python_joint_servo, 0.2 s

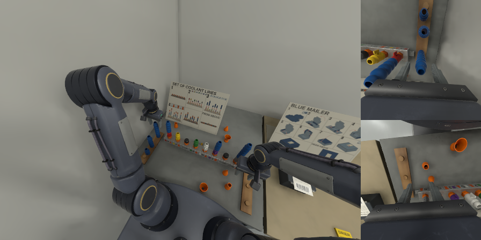R joints -13 14 1 130 -29 45 37, 321 -164 152, 0 0 -100, 0 100 0, 45. L joints 1 22 -23 102 -13 50 -14, 421 370 150, 0 0 -100, -1 100 0, 56. Torso joints 581. Base. Camera 44 32 742, 60 26 -75, 40 -92 0
right.servo_j([-0.235, 0.251, 0.021, 2.261, -0.501, 0.786, 0.641])
right.gripper.move(0.045)
left.servo_j([0.023, 0.390, -0.399, 1.785, -0.224, 0.876, -0.246])
left.gripper.move(0.056)
torso.move(0.581)
base.move(0.000, 0.000, 0.000)

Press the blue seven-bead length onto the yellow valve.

left.servo_j([0.049, 0.431, -0.397, 1.810, -0.218, 0.798, -0.255])
left.gripper.move(0.016)
